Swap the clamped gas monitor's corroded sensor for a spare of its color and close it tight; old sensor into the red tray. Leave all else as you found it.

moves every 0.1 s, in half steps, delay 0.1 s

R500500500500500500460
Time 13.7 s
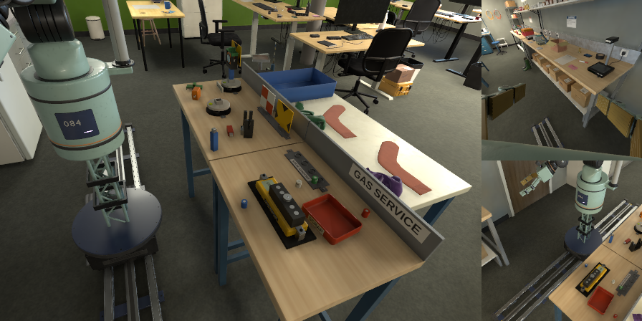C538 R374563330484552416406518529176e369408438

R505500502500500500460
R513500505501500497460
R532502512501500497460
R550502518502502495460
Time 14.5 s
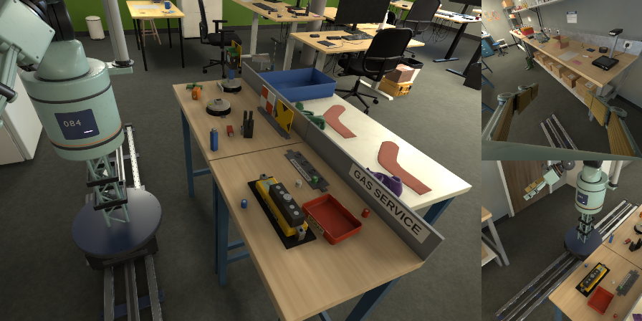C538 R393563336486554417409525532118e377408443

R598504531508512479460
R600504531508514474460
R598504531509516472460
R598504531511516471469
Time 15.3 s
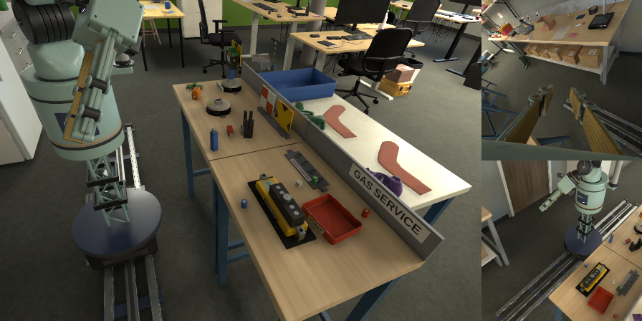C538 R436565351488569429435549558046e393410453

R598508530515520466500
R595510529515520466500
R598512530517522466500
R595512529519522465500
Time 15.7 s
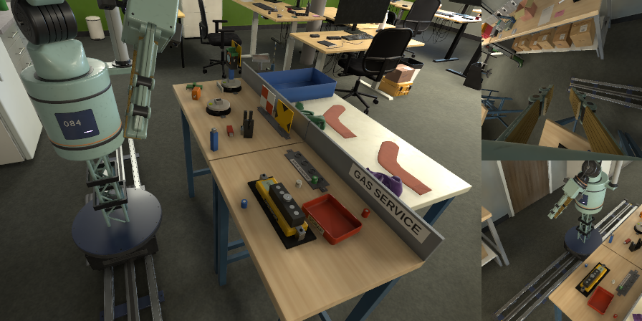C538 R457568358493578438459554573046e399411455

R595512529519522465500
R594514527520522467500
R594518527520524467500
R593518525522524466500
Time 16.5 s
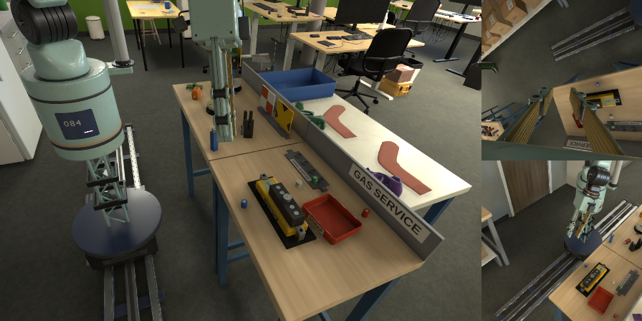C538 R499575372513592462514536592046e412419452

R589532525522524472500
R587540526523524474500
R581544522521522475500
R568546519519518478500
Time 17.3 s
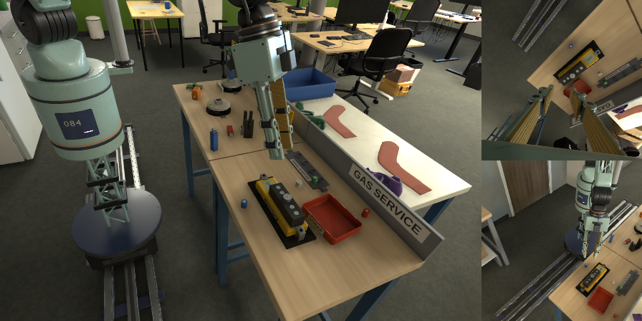C538 R529592382528594480549504587046e430433444

R505520502505502496500
R502512499
R501506497
hold
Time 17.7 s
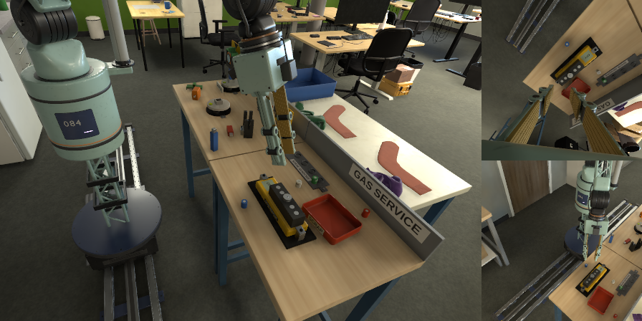C538 R531596382530594482551501586046e432435442

R500500500
hold
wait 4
R505514502505512502500
R511532504513528505500
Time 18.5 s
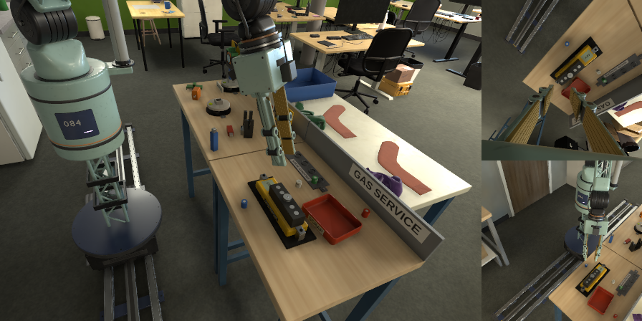C538 R531596382530594482551501586046e432435442

R520556506521544508500
R528570507525556511500
R531578510525560511500
R531580510521562512500
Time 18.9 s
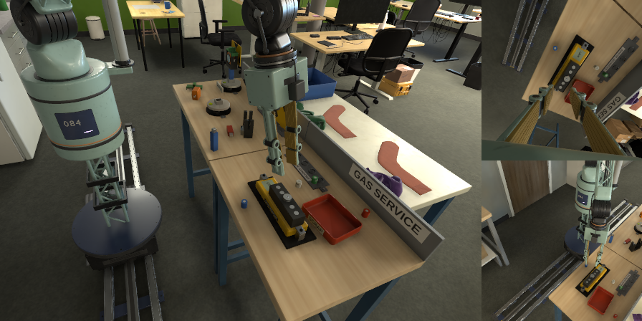C538 R535606384520597488575493566046e442446439

R524576509519564513500
R520570506518562514500
R514556502512552512500
R507540501506538508500
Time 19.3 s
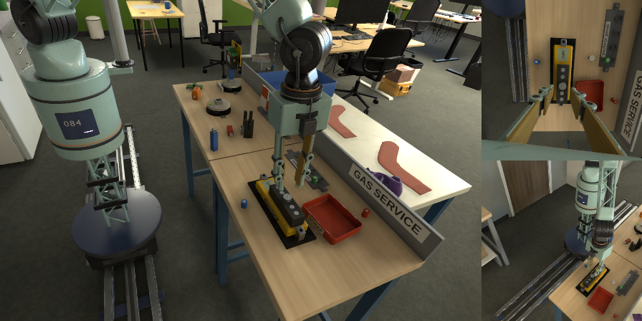C538 R540623386505600497597496523046e456464433

R501524502504520503500
R500514500
hold
hold
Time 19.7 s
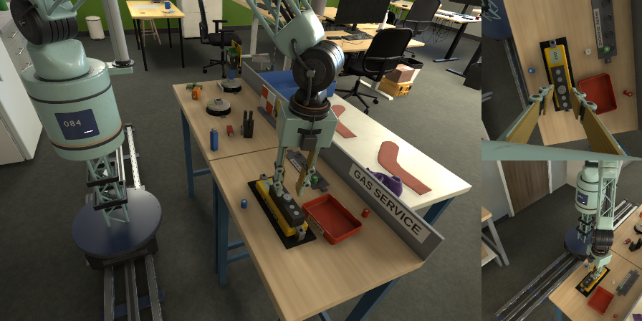C538 R541629386500600500600500504046e460472431

R500500500500500500500
hold
hold
hold
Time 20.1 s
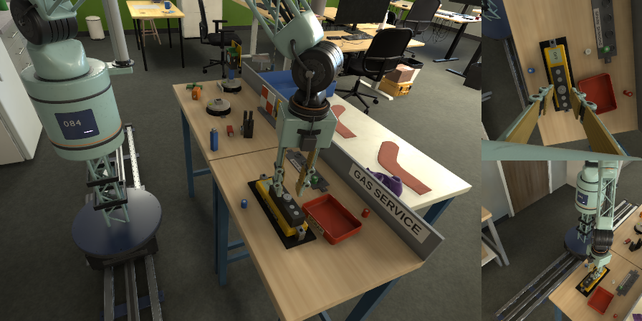C538 R541630386500600500600500505046e460472431

hold
hold
R500504500500516500494
R500510500500532500500
R500512500500550500500
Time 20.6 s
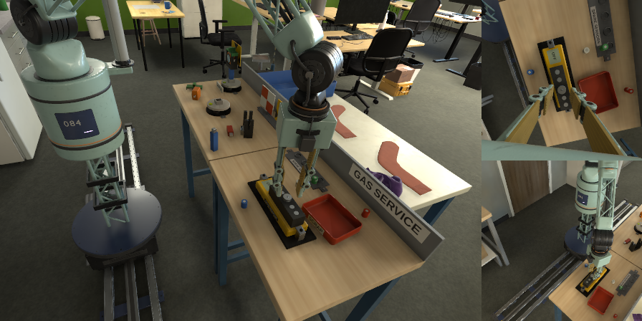C538 R541630386500600500600500496046e460472431

R500512500500564500500
R500510500500572500500
R500512500500572500500
R500512500500570500500
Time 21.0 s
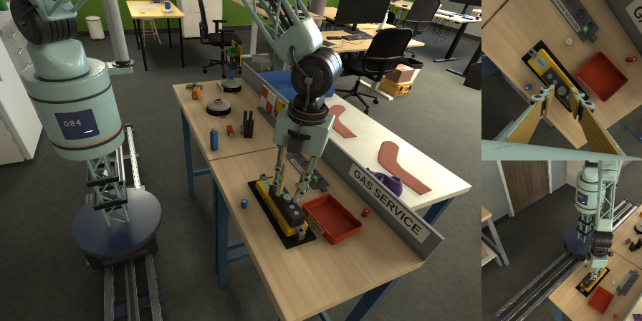C538 R541633386500600500586500450040e461474430

R500510500500568500500
R501510502500556500500
R501508502500540500500
R500506500500522500500
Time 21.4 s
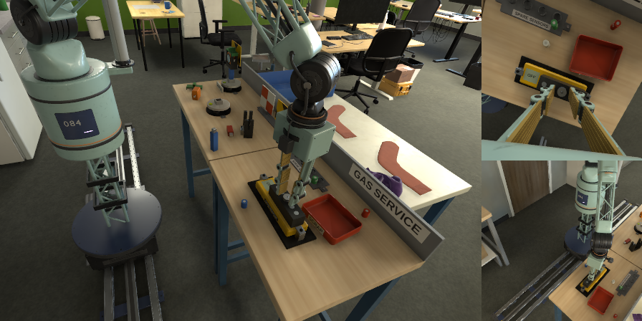C538 R541635386500600501555501416040e462475430

hold
hold
hold
R500500500498498501474
hold
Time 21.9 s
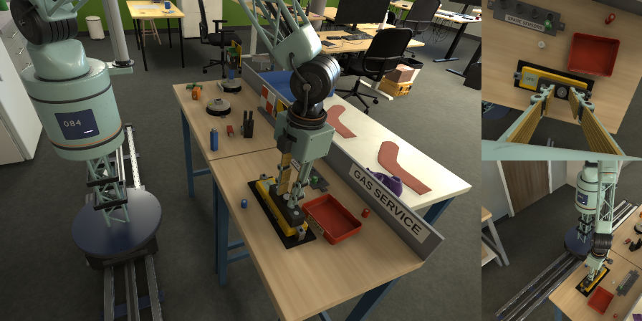C538 R541636386500600501550501413040e462475430

R501500502500500500500
R500500500
hold
hold
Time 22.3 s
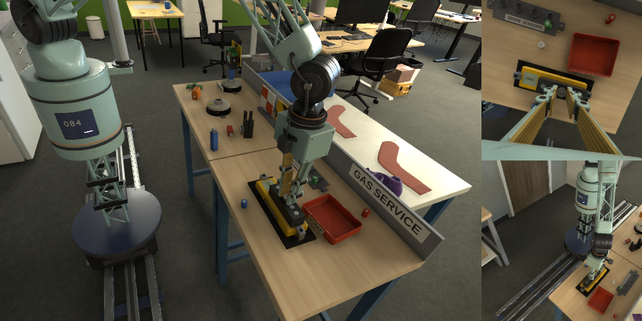C538 R541636386500600500550500413025e462475430

hold
hold
R500500500500482500500
R500500500500450500500
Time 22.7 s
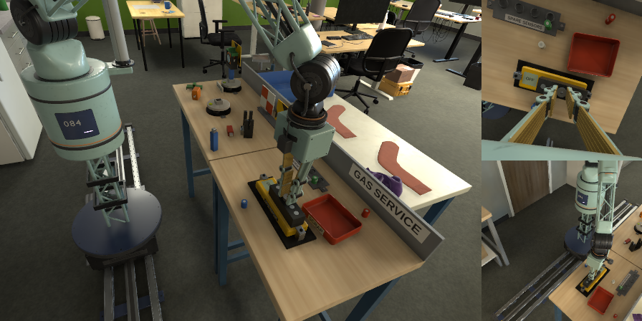C538 R541636386500600500552500414024e462475430

R500500500500426500500
R500500500500420500500
R500500500500420500500
R500500500500420500500
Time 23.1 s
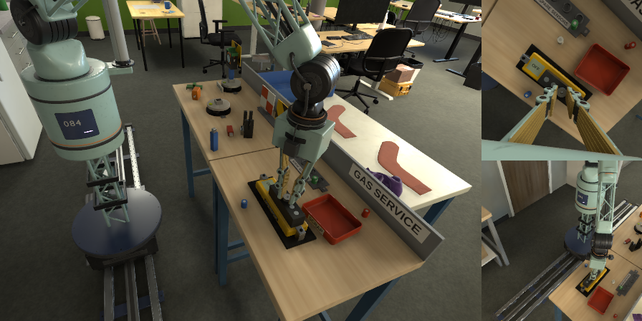C538 R541636386500600500585500447024e462475430

R500500500500420500500
R500500500500420500500
R500500500500420500500
R500500500500420500500
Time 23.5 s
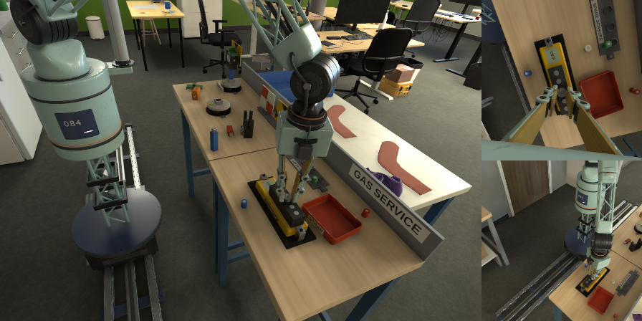C538 R541636386500600500600500505024e462475430

R500500500500420500500
R500500500500420500500
R500500500500420500500
R500500500500420500500
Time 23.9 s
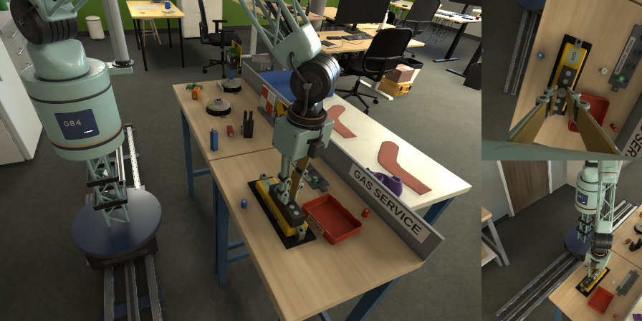C538 R541636386500600500578500562024e462475430

R500500500500420500500
R500500500500420500500
R500500500500420500500
R500500500500420500500
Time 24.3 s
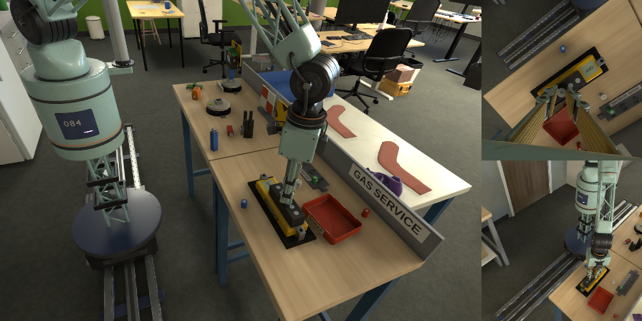C538 R541636386500600500528500596024e462475430

R500500500500420500500
R500500500500420500500
R501500502500420500500
R501500502500420500500
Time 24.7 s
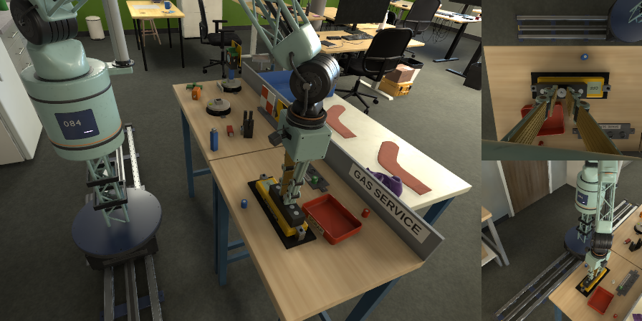C538 R541636386500600500468500595024e462475430

R501500502500420500500
R500500500500420500500
R500500500500420500500
R501500502500420500500
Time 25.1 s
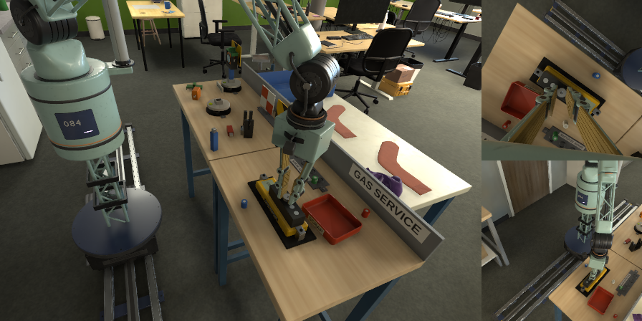C538 R541636386500600500415500553024e462475430

R501500502500420500500
R501500502500420500500
R501500502500420500500
R501500502500420500500
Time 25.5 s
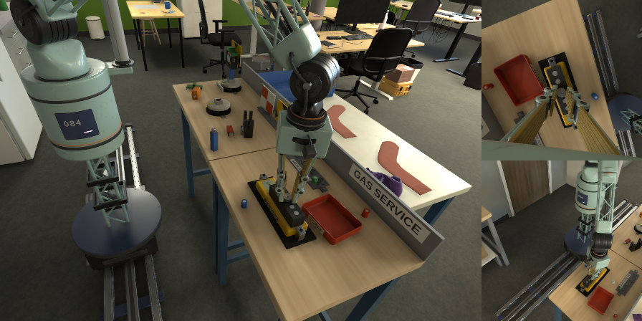C538 R541635385500600500400500494024e462475430

R501500502500420500500
R501500502500420500500
R501500502498426501500
R501500502498454501500
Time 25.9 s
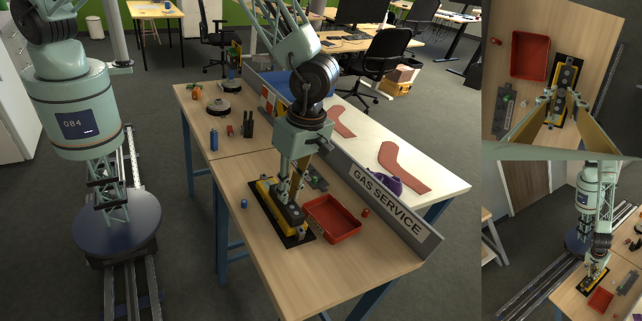C538 R541635386500600500417501444024e462475430

hold
hold
hold
R500500500501500502510
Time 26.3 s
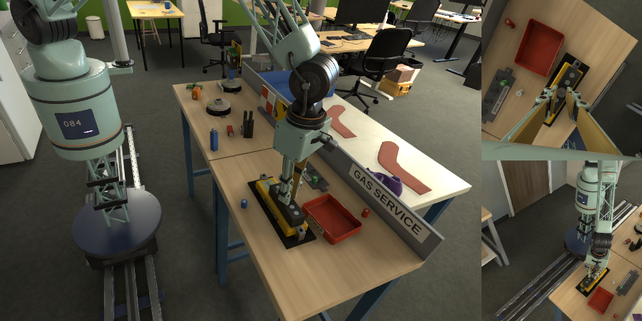C538 R541635386501600500431500428024e462475430

hold
hold
hold
R500502500
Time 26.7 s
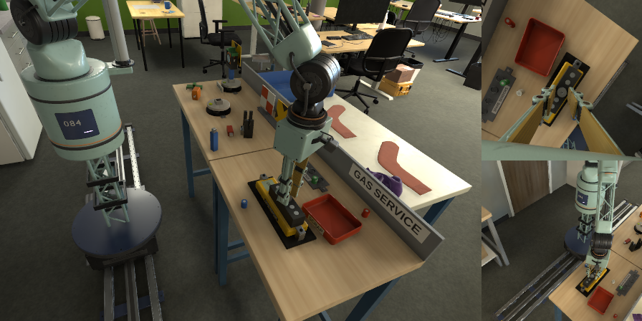C538 R541635386500600500431500428034e462475430

hold
R500500500500520500500
R500498500500552500500
R500500500500574500500
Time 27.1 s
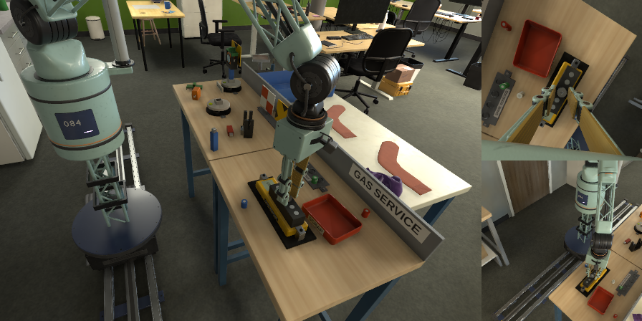C538 R541636386500600500423500436034e462475430

R500500500500578500500
R500500500500580500500
R500500500500580500500
R500500500500580500500
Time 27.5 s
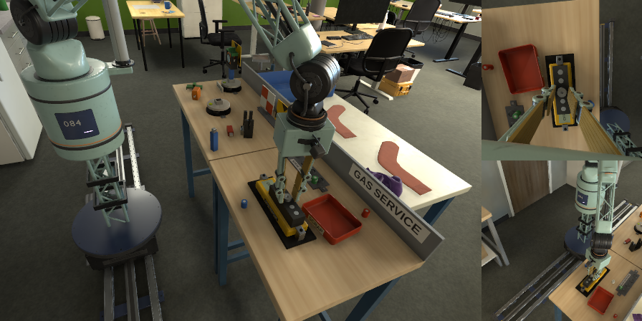C538 R541635386500600500400500491034e462475430

R500500500500580500500
R500500500500580500500
R500500500500580500500
R500500500500580500500
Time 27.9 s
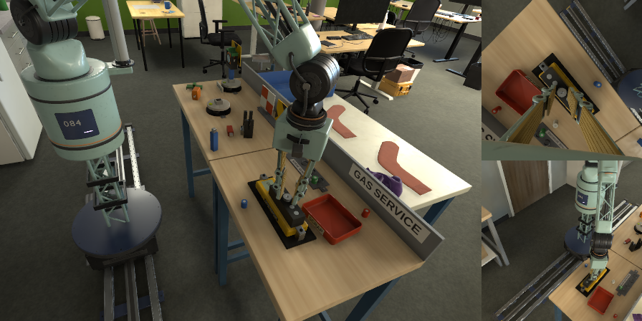C538 R541636386500600500413500550034e462475430

R498500501500580500500
R500500500500578500500
R500500500500580500500
R500500500501580502500
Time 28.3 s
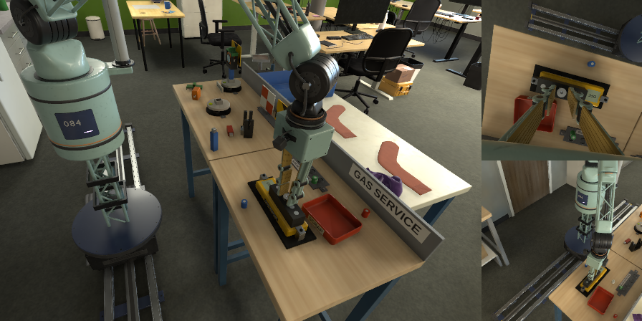C538 R541636386500600500465500594034e462475430

R500500500501578502500
R500500500500578500500
R500500500500580500500
R500500500500580500500
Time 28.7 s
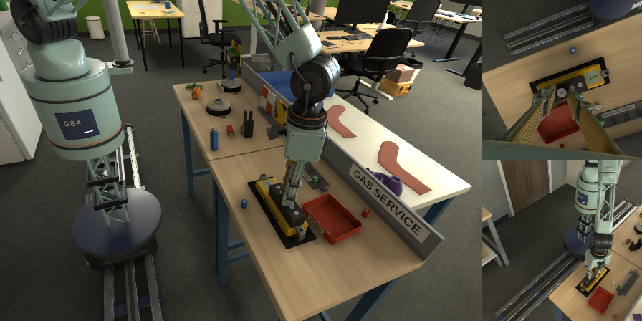C538 R541636386500600500517500599034e462475430

R500502500500580500500
R500500500500580500500
R500498500500580500500
R500500500500580500500
